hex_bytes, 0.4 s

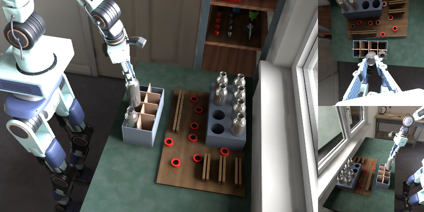R -92 790 846, 20 97 11, 9 10 -99, 28. Base. Camera 1101, 1 75 66, 100 -1 0

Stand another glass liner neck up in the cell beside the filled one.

7C082D93D819803805DB0800800800
